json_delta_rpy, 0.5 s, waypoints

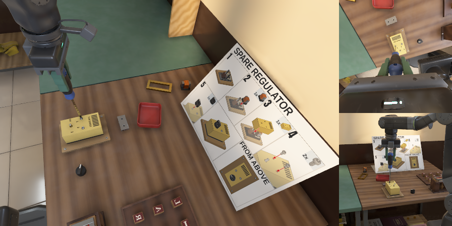R 334 -373 973, 0 0 -100, -98 17 0, 32. Camera -70 -470 1363, 52 -27 -81, -30 -95 12

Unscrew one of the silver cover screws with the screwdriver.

{"arm": {"position": {"x": 0.8, "y": -1.1, "z": 0.0}, "rotation": {"roll": 0.0, "pitch": 0.0, "yaw": -65.3}, "grip": 0.20}}
